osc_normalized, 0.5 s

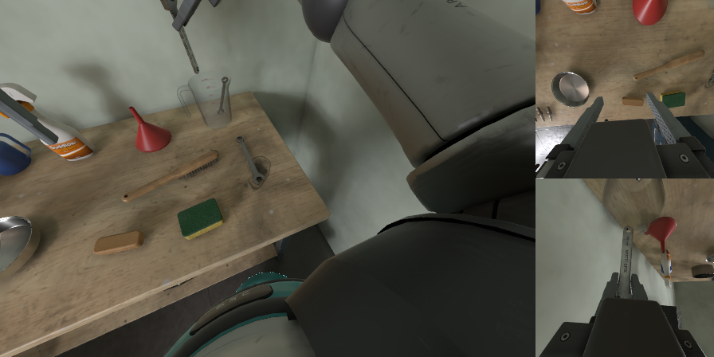R 674 -49 284, 45 61 -65, -81 58 -1, 23. L 410 261 234, 0 0 -100, 0 -100 0, 80. Camera 76 -27 434, 51 -21 -83, -39 -92 0

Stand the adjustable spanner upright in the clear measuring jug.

[0.006, 0.000, -0.343, 0.003, 0.012, 0.001, 1.00, 0.000, 0.000, 0.000, 0.000, 0.000, 0.000, -1.00]
